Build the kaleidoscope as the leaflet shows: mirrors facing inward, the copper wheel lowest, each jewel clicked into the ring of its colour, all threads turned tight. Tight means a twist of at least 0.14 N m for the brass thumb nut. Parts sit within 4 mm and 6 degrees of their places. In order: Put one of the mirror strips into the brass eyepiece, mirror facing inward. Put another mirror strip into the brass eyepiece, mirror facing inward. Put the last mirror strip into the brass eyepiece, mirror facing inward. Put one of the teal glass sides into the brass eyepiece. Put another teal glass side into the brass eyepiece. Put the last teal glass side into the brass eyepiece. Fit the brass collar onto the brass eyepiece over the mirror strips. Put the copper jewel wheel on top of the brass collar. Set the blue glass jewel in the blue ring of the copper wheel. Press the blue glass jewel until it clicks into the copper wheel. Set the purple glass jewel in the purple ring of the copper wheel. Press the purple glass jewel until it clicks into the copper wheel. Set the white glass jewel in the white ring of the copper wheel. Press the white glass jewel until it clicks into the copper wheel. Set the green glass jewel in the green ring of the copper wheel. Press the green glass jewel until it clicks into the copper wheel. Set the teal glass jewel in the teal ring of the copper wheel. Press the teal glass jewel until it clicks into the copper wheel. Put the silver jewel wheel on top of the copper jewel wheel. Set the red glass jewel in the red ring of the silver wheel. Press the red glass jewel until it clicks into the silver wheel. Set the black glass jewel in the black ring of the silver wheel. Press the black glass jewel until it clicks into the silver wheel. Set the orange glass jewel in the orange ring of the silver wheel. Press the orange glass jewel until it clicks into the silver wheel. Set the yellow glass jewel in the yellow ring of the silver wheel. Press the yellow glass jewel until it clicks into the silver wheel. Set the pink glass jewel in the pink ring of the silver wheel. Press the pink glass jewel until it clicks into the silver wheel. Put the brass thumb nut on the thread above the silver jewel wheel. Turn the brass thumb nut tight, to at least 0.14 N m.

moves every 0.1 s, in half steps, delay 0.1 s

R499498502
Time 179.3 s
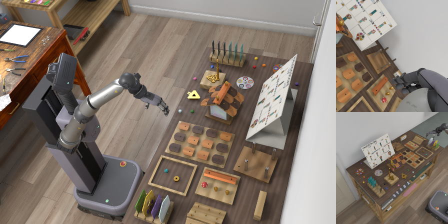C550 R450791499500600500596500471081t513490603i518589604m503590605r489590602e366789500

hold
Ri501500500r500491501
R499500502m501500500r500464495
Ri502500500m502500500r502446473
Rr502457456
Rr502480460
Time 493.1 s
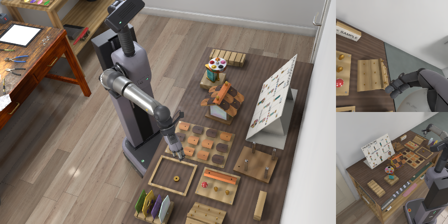C550 R471815454500600500540500408036t513515604i519563605m506564605r492534555e406769527

hold
hold
hold
R494528504500488500500
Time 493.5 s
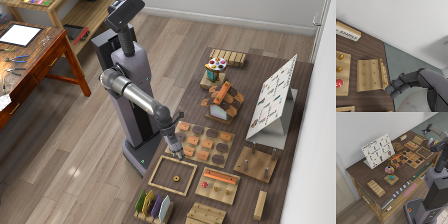C550 R471814454500600500540500408036t513515604i519563605m506564605r492534555e406769526

R488558508500474500500
R483592510500456500500
R479612513500442500500
R477618512500432500500
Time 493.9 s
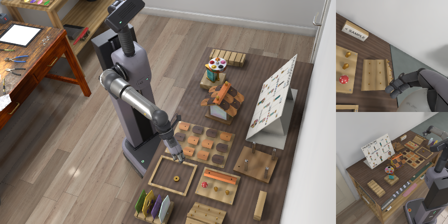C550 R469825455500600500554500416036t513515604i519563605m506564605r492534555e399771522

R477612512500430500500
R480602511501432498500
R483594510501436498500
R483590508498442499500
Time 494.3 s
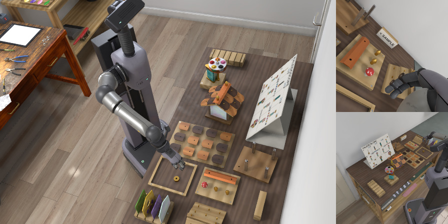C550 R466842456499600500580501440036t513515604i519563605m506564605r492534555e391779515

R482588507498446499500
R483584510500450500500
R485580509500456500500
R488572508500464500500
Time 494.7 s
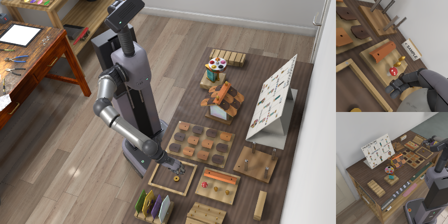C550 R463858457500600500595500470036t513515604i519563605m506564605r492534555e386793508

R493562506500474500500
R496540505500484500500
hold
hold
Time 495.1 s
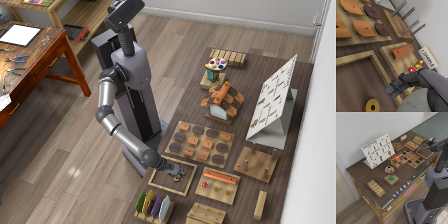C550 R461869458500600500599500487036t513515604i519563605m506564605r492534555e386802506

R499498502
hold
hold
R499516502
R498532504
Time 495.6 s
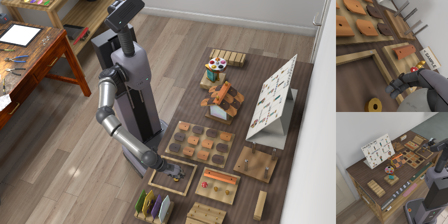C550 R461870458500600500599500488036t513515604i519563605m506564605r492534555e386803506

R498540504
R499536502
hold
R501510503
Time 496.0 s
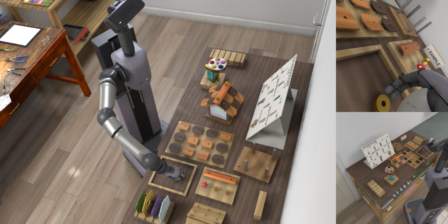C550 R461876458500600500599500488036t513515604i519563605m506564605r492534555e387807506

hold
hold
hold
Rt500505500i500495500m500496500
hold
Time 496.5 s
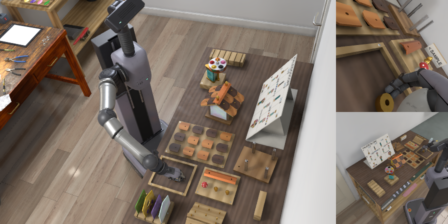C550 R461877458500600500599500488036t513515604i519563605m506564605r492534555e387807506

Rt500505500m500496500
Rt500504500i500496500m500496500
Rt500504500i500496500m500496500
Rt500504500i500496500m500496500
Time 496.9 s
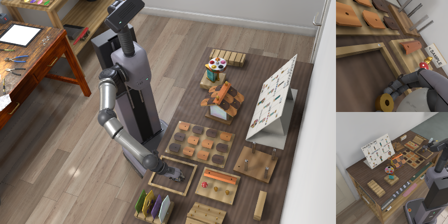C550 R461877458500600500599500488025t513521605i520558605m506559605r492534555e387807506

Rt499500500i500501500m500496500
Rt500501500i500499500m499500500
Rt500507498i500496499m499499499
Rt501512497i500494499m500497499r500500497
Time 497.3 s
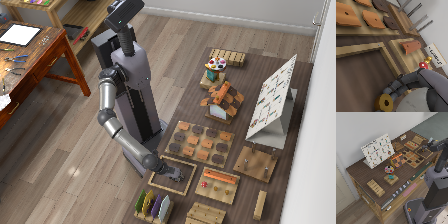C550 R461877458500600500599500488024t513520605i520557605m505557605r492534555e387807506

R499486502t501510498i500495499
R501464503t501510498i499494499m500496499
R496438514498492499500i499494498m500495498r500500498e478474499
R492418534500476500500r500500498
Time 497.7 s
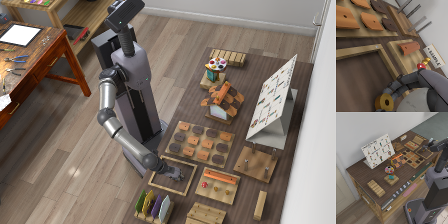C550 R461873458500600500599500489021t513523604i520556606m505556605r492534552e386805506

R483408558500458500500r500500498
R477404582500440500500t501511497r500500498
R473404597500428500500t501512497i499494499r500500498
R470408603500418500500t502514496i499493498m499495498r500501498
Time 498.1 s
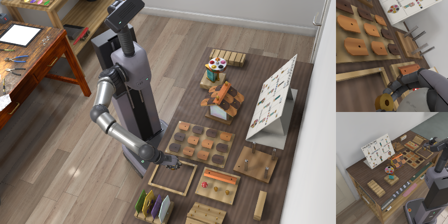C550 R458859467500600500599500513021t513523605i520556605m506556605r492534550e380800506

R470412603500414500500r500501498
R471416601502414501500t502514496i498491498m500494498
R472416599502414501500r500501499
R472416599502414501500
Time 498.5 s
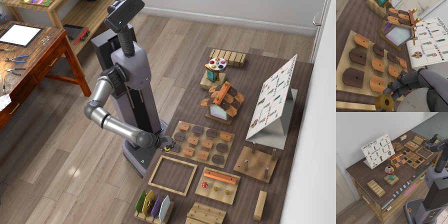C550 R453844484500600499581500559020t513523604i520556605m505556604r492535548e374794508

R471416601502414501500
R470414603502416501500e505474509
R472416599502422501500e505474509
R474424594499434502500e505476509
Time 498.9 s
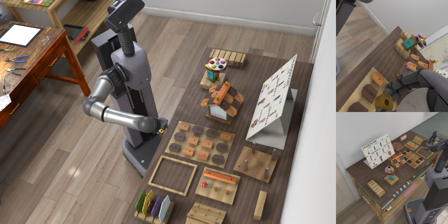C550 R447828503500600500539500592020t513523604i519556606m506556604r492536547e374788510

R478434580499448502500
R482446566502462501500
R488460547502476501500
R494478528
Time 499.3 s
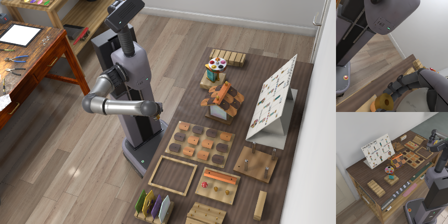C550 R444819514500600499515501599020t513523604i519556606m506556604r492536547e374785511

hold
R500498504t500510497i500493498m500497499r500501499
R501498503
hold
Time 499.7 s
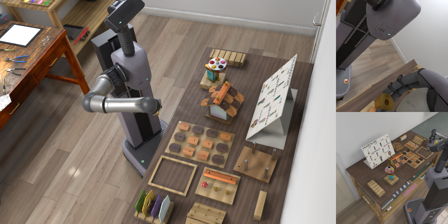C550 R444818516500600500512500599021t513523604i520556605m506556605r492536547e374784512

hold
hold
B499504504
B494514514
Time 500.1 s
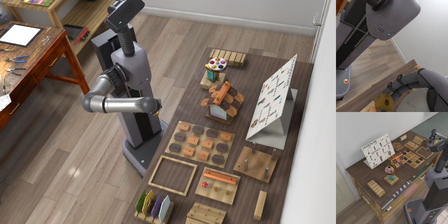C550 R444818516500600500511500599021t512522604i521556605m506556605r492536546e375784512

B488528529
B483541542
B479549551
B477552554
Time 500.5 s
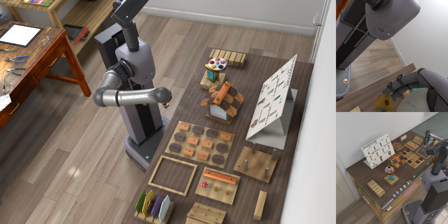C550 R459818532500600500502500600021t512522604i521556605m506556605r492536546e388784520

B478550552
B482543545
B487531533
Rt502510498 B493516518
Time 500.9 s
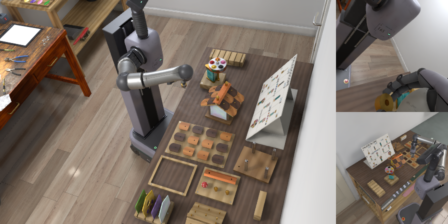C550 R482817564500600499487501599021t512522604i521556605m506556605r492536546e415784542

B498508509
B502515514
B505530528
B506545542
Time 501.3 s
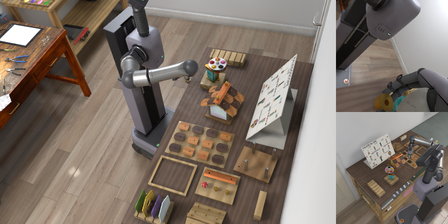C550 R486818568501600501484499599021t513522604i521556605m506556605r492536546e419784545

B506555551
B505559554
B505556552
B505548545
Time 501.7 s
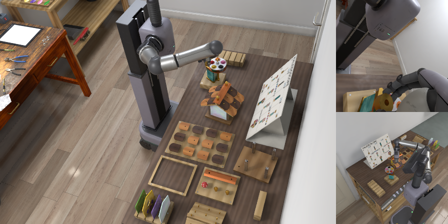C550 R517818602500600500467500595021t513522604i521556605m506556605r492536546e456784568

B504537535
B503522521
hold
hold
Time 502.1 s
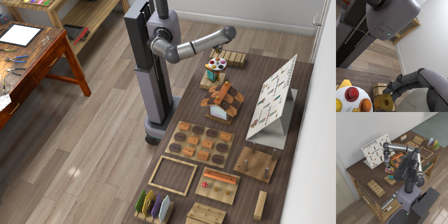C550 R528818618499600499461500592021t513522604i521556605m506556605r492536546e468784578

hold
hold
hold
hold
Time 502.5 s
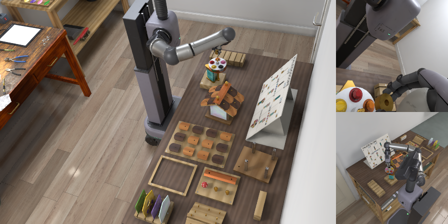C550 R527818616500600500461500592021t513522604i521556605m506556605r492536546e468784578

hold
hold
R497522501499500502500
R498542499
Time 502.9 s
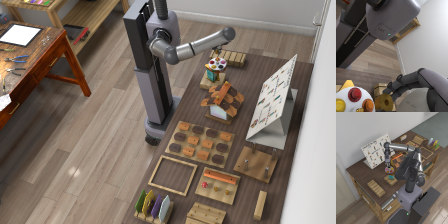C550 R527818616500600500461500592021t513522604i521556605m506556605r492536546e468784578

R498542499500500504500
hold
hold
hold
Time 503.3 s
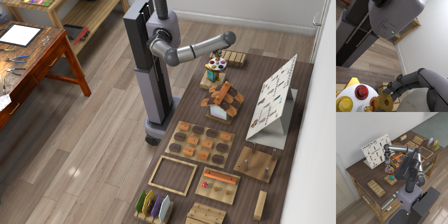C550 R526824616498600500461499592021t513522604i521556605m506556605r492536546e468786577

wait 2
R500500500
R498504499
R499508497
R499508497499500497500
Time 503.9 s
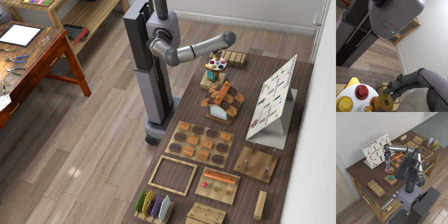C550 R526824616498600500461499592021t513522604i521556605m506556605r492536546e468787577

R499508497
R497508497
R496510498
R497510497
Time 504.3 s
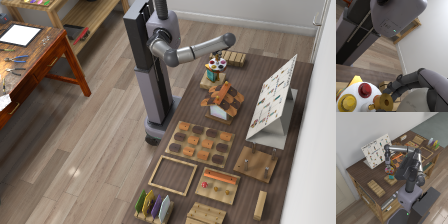C550 R526826615499600500461500592021t513522604i521556605m506556605r492536546e468787577

R498510499
R498508499
R499508502
R499508502
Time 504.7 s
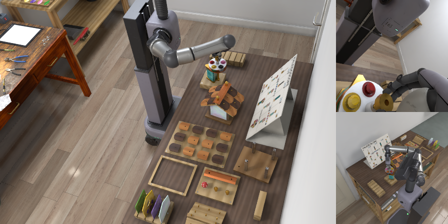C550 R526828614499600500461500592021t513522604i521556605m506556605r492536546e467788576

R501510503
R501510503
R499508502t503511498i498493498m500497500
R498504504
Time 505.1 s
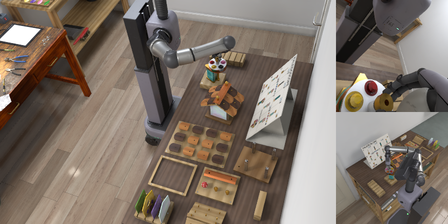C550 R526830614499600500461500592021t513522604i521556605m506556605r492536546e467789576

hold
hold
R499500502
hold
Rt501511497m500497499
R499502502
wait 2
R497500503501526498500t501513497i499492498m500496499
R497500503499556497500t502514496i499491497m500495498
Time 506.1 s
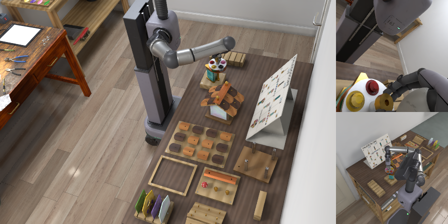C550 R526830614499600500461500592021t513522605i520556605m506556605r492536546e467789576

R495500502499590497500t502515496
R497502503499614497500
R497502503501630498500e397516477
R498500504503636499500
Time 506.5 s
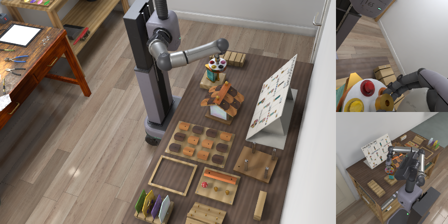C550 R526831614500600499513501599020t512522605i520555605m506556605r492536546e452790572

R498500504503636499500
R500500504503636499500e427508496
R500500504501634498500
R500502504501632498500
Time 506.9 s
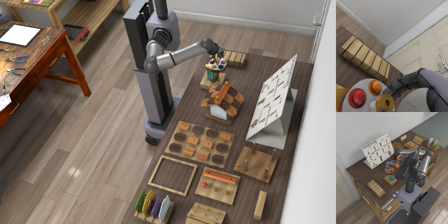C550 R525831614499600499580501560021t512523605i520555605m506556605r492536546e439791571

R500500504501632498500
R500500504501634498500e523432528
R501500503501636498500t505515496
R501500503499638497500
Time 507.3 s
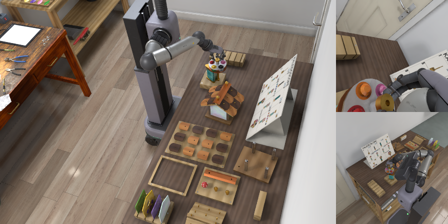C550 R525831614499600500599501487021t512523605i520555605m506556605r492536546e442780575

R501500503499638497500
R501500503497638497500e596408586
R501500503496636498500
R502500501498636499500
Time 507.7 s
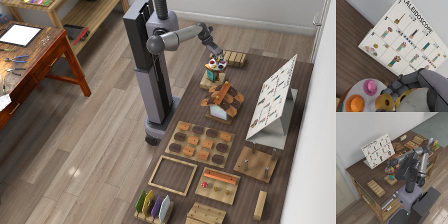C550 R525831614500600501568501426021t513523605i520556605m506556605r492536546e452767585

R502500501498636499500e594466580
R502500501498636499500
R501500503499636502500
R501502503499634502500e563480586
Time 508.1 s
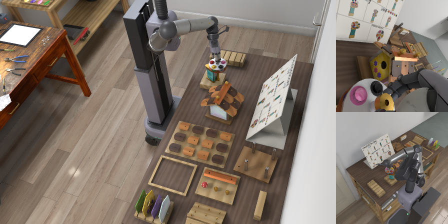C550 R525831614500600501495501400020t514523605i520556605m506555605r492536546e468760598

R499502502499618502500e546474594
R502500501498596499500e531472594
R500500500499562497500
hold
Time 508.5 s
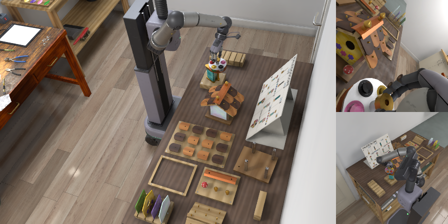C550 R525831614500600500431500428020t514523605i520555605m506555605r492536546e477756613

R500500500500512500500
hold
hold
Rt502515496
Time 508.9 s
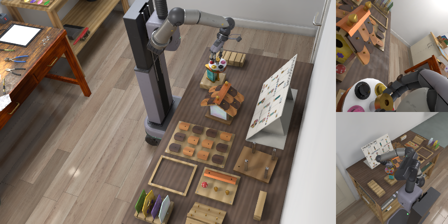C550 R526831614500600500421500438020t514522605i520555605m506555605r492536546e478755616

R500500500500496500500t501508498i499495499m500498499
R502500501500492500500t500501500i500499500m500499500
R502500501500484500500t500499500i500501500m500501500
R502500501500478500500t500498500i500503500m500503500
R501500503500466500500t500497500i500504500m500504500
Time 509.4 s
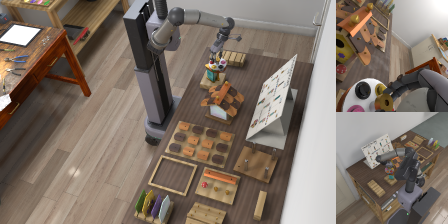C550 R526831614500600500425500434023t514521605i520557605m506556605r492536546e477755616

R501500503500448500500t500497500
R499498502500426500500i500501500m500503500
R499498502500402500500m500501500e449482478
R497498503498382499500t500499500r500499502
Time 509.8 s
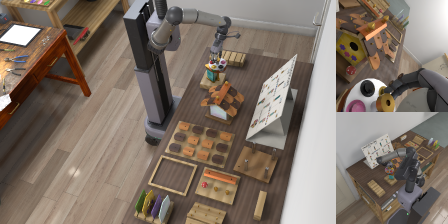C550 R526831614500600500444500417029t514518605i520560605m506560605r492536546e474753616

R497500503500372500500i500501500r500499504e425498437
R497500503500370500500t499500500r500499504e423528392
R498500504500370500500m500501500r500499505e426566354
R502500501501370498500r500499504e423592346
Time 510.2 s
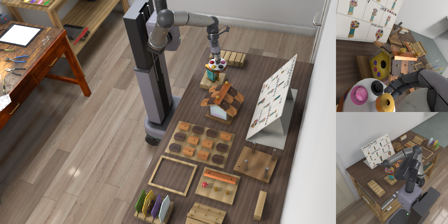C550 R525831615499600500522501403031t513518605i520561605m506560605r492535550e459756600

R500498500499370497500r500499504e418612357
R500498500498370499500
R499498502498370499500
R500498500498368499500r500500501e424614429
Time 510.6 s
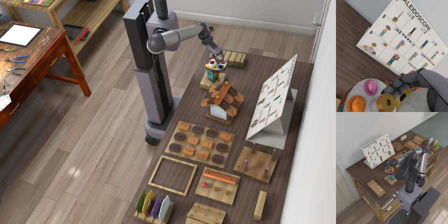C550 R525831614500600501578501438031t513518605i520561605m506561605r492534555e449769582

R500498500498368499500
R501500498500368500500
R501500498500368500500
R502498501501368498500
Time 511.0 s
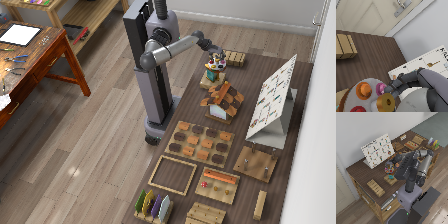C550 R525831614499600500598501520031t513518605i520561605m506561605r492534555e438789571

R502498501499368497500
R502498501501368498500
R502498501501366498500
R503498503503366499500
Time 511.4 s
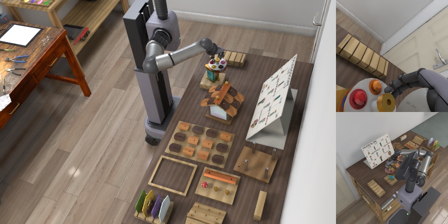C550 R525831613499600499557501582031t513518605i520561605m506561605r492534555e446790571

R502498505501366498500
R502498505501376498500
R500498504501394498500
R501498503502422501500
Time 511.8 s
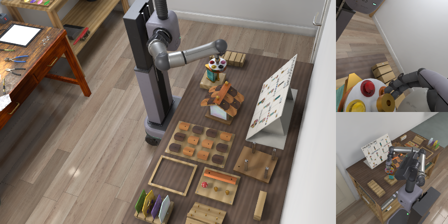C550 R526831614500600500484500599031t513518605i520561605m506561605r492534555e462787575

R499498502500456500500
R499500502
hold
hold
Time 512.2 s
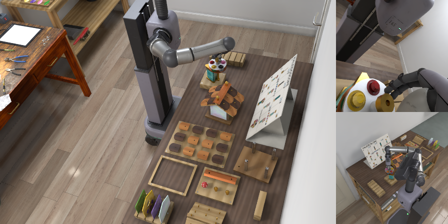C550 R526831614500600500459500591031t513518605i520561605m506561605r492534555e467787576

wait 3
R499498502
hold
hold
R500496504500504500500t500506499i500495500m499496500e499506497
R500496504500508500500
